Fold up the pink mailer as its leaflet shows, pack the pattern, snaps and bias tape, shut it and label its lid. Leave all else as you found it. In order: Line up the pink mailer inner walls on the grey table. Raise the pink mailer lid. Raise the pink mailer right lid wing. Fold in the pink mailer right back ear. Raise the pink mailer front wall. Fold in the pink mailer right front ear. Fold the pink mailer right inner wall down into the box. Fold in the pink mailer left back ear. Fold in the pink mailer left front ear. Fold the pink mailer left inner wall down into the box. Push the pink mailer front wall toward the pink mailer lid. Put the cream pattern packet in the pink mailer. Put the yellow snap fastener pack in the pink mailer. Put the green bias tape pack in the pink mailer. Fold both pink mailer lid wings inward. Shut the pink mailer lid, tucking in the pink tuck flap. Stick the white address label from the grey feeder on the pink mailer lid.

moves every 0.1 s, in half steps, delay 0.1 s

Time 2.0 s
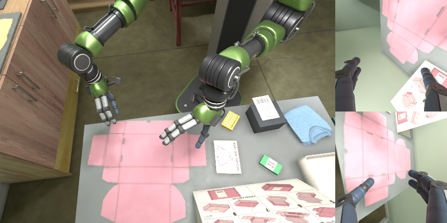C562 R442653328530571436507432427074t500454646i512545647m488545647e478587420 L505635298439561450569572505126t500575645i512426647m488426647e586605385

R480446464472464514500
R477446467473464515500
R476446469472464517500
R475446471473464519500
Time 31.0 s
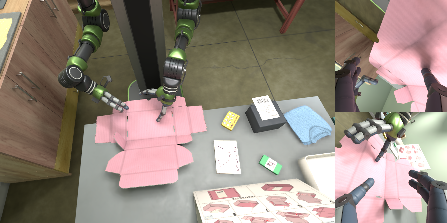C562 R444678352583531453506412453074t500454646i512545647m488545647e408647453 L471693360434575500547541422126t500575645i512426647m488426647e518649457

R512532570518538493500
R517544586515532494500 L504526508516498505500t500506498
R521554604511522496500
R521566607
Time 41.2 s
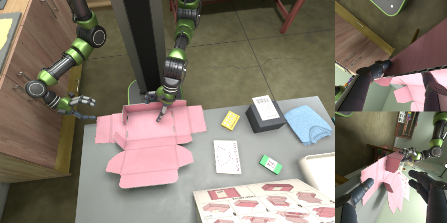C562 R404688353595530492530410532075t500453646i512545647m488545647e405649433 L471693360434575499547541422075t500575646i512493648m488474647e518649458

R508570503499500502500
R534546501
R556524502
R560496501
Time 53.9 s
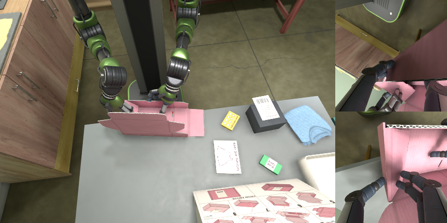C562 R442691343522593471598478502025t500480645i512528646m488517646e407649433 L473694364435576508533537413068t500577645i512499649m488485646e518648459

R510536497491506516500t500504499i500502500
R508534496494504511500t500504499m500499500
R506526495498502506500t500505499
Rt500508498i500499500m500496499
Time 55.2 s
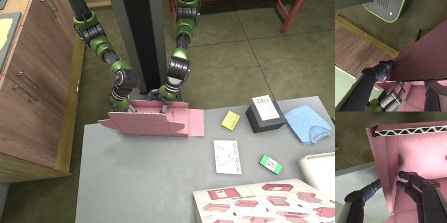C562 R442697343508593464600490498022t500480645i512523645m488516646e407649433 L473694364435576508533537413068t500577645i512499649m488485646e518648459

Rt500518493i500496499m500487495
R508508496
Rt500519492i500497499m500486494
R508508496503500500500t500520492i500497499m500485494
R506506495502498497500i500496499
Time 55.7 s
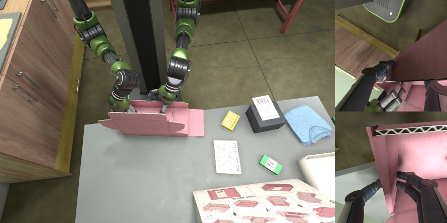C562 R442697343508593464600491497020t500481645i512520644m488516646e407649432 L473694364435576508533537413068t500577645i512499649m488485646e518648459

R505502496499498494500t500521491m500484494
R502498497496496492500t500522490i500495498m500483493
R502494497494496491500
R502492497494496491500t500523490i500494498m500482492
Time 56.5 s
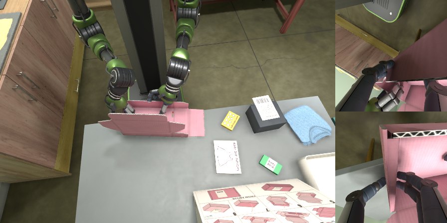C562 R442697343516591461599483502017t500483644i512519644m488516646e404649436 L473694364435576508533537413068t500577645i512499649m488485646e518648459

R494488501481492483500t500524489i500491497m500478490
R494492501479492481500i500489496m500477489
R494492501477490480500
R494492501475488481500t500522490m500475489
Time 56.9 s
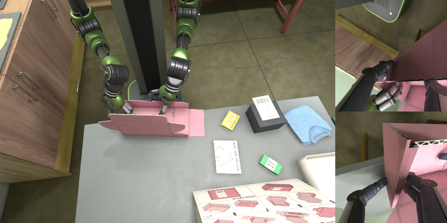C562 R441696343526585454596474508015t500486644i512519645m488516646e401649443 L473694364435576508533537413068t500577645i512499649m488485646e518648459

R496492502470486480500
R496494502467484480500i500488496m500475488
R497496500466484479500
R499494502472486481500t500520490m500475487
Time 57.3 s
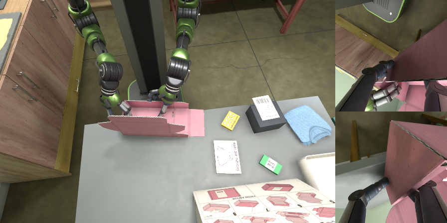C562 R440696343538574444592467520009t500488643i512517644m488513647e396647452 L473694364435576508533537413068t500577645i512499649m488485646e518648459

hold
hold
hold
hold
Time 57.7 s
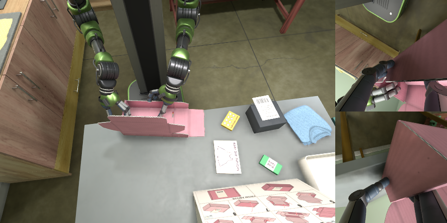C562 R440696343545566440589463527007t500489643i512514643m488511646e394645458 L473694364435576508533537413068t500577645i512499649m488485646e518648459

hold
R503492490495494496500t500519491i500493498 L499526504519494505500
R503492482495488496500 L497526500519490505500
R505492474495484496500 L494526498519486505500
R507492468497482498500 L492526497518482503500
R505492466497480498500 L491526496518480503500
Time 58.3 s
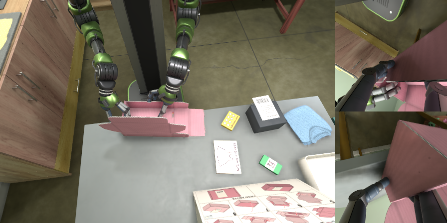C562 R440696341548566442588463530007t500489643i512515644m488511646e396645458 L473694363435575506536538415068t500578644i512500649m488485646e518648459

R505492466497480498500m500477487 L490526497518482503500
R503488472495484496500 L491526498519484505500
R503488480495488496500 L493526500519488505500
Rt500519492m500476486
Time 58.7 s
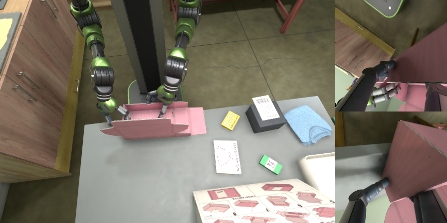C562 R441696337552566447585463538007t500489643i512515644m488511646e399647454 L472694361434575500544537418068t500579644i512501648m488487645e519648460

R500490493495494496500
L497526508518496506500
hold
hold
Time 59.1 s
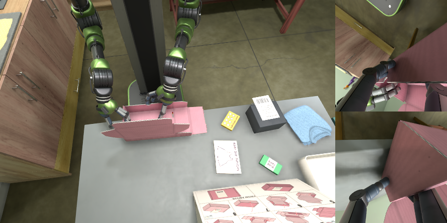C562 R442696335554566448584464540006t500489644i512514644m488510646e400647453 L471694361435576498546538419068t500580644i512501648m488487645e519648460

hold
R500498497491498496500
R498504496484500495500
R498512496479500494500i500494498m500476485
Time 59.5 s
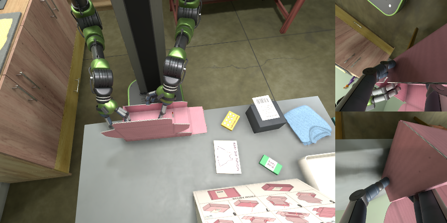C562 R442696335554565447584464541006t500489644i512514644m488510646e400647453 L471694361434575498546538420069t500580643i512502648m488487645e519648460

R498518496478500496500
R498524496476500495500 L500526507
R498530496475498496500t500521488i500490497m500481490
R498532496478498496500
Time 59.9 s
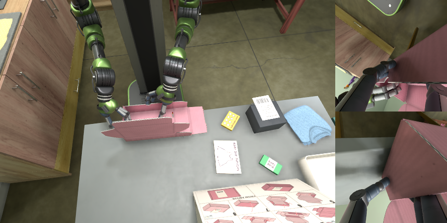C562 R442696335553561441585466541007t500490643i512518643m488511646e399646455 L471694361434575498546537419069t500581643i512502647m488488645e519648460

hold
R499532494482496497500
hold
hold
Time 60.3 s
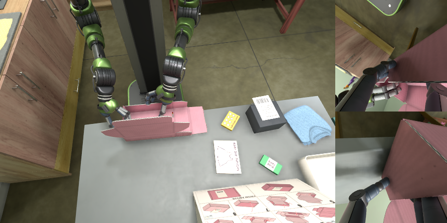C562 R442696335553560440584466541008t500490643i512518643m488511646e398646455 L471694361435576497546537419069t500582643i512503647m488488645e519648460

hold
R495534494473498499500t500519491i500491499m500484492
R496536492464498498500t500517492i500492499m500485492
R496538492464498498500t500516493i500493499m500486493
Rt500516494i500492499m500487494
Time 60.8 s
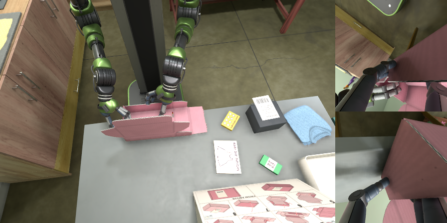C562 R442696335554557438584467543009t500489643i512520643m488510646e398646456 L471694361435576497546537419070t500582643i512503647m488488645e519648460

Rt500516494m500488494
Ri500491499m500489494
hold
Rt500515494
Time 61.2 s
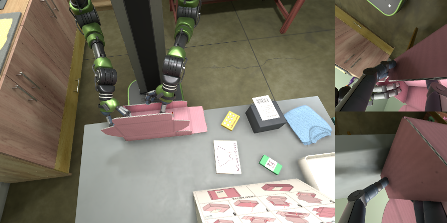C562 R442695335554553435584468544012t500487643i512523644m488510646e397646457 L471694361435576497546537419070t500582642i512502647m488487645e519648460

R495540494489498504500t500522490i500484497m500483492
R496538495498502509500t500526487i500481496m500480490
R499534494506508515500t500526486i500481495
R500528497511510518500
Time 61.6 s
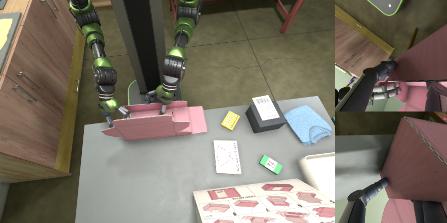C562 R442696335554556437584467543010t500487643i512520643m488509646e398646456 L471694361435576497546537420070t500582642i512503647m488488645e519648459

R503520500512512517500m500480489
R506516502518512516500
R509512504519510512500
hold
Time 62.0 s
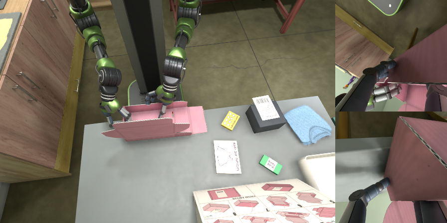C562 R442697334543567440590473533004t500491642i512513642m488511646e398647451 L471694361435576497547538420069t500581643i512502648m488487645e519648460

R506512505508502503500
hold
hold
R506514505
L501524506516500505500i500502499m500502499
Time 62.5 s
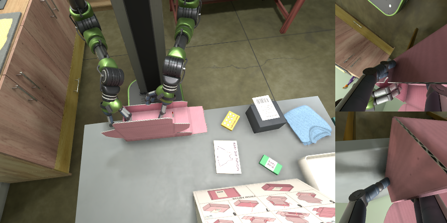C562 R442696334539571442592474529004t500491642i512513642m488511646e399648449 L471694361435576497547538420069t500581643i512502648m488487645e519648460

L500510503509500502500t500499500i500501500m500501500
L500492503502500501500t500499500i500499500m500499500
L506464502502500501500t500500501i500498500m500497500
L516436502i500496500m500496500
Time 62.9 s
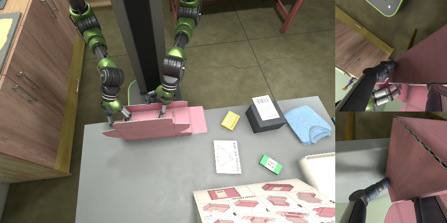C562 R442697334539571442592474530003t500492641i512514642m488511646e398648449 L471694361436576497547537420069t500581643i512502648m488487645e519648460

Rt500520489 L546420510t500498501i500487500m500487501
L573422516t500496502i500479500m500479502
L597428514502496504500t500494501i500476499m500473501
L608434504504492508500t500493501i500473500m500478501
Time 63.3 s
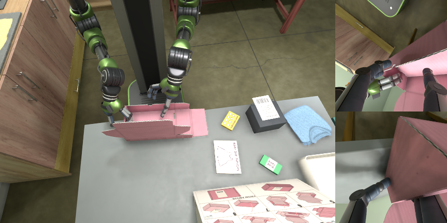C562 R443697335539571442592474529003t500492641i512514643m488511646e398648449 L478682363435576497547538420081t500578645i512488647m488472647e518648462

L601450479506484515500t500492501i500471500
L590468455509476522500t500492500i500477500m500494500
L576482437509470527500t500493500
L569490429511468528500t500493500
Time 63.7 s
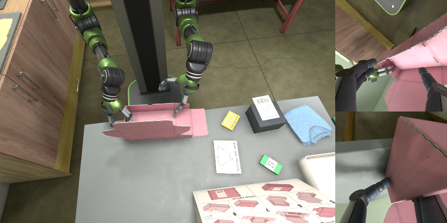C562 R443697335539571442592474529003t500492641i512514643m488511646e398648449 L494674359429570493551545426095t500569646i512458647m488455647e514648459

L567492428513466530500t500494500
L565494429513466530500t500493500
L565494429513466530500t500493500
Rt500520490i500488495 L561494433511468528500t500493500
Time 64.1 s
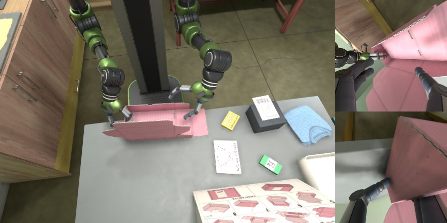C562 R443697335539572442592474529003t500492641i512514643m488511646e398648449 L505672347420558484554558439088t500560646i512455647m488455647e515649448

L545494451507476520500t500493500
Lt500493500
Lt500493500
L501500498t500493500
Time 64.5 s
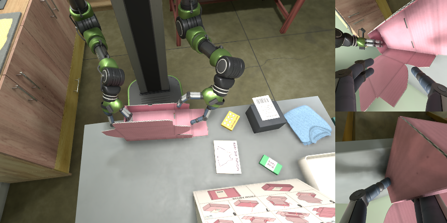C562 R443697335539572442592474529003t500492641i512514643m488512646e398648449 L511671339416549476554567449080t500552646i512455647m488455647e518649441

hold
hold
L506504489492512507500t500499500
L513506477485524513500
L520508467480534520500
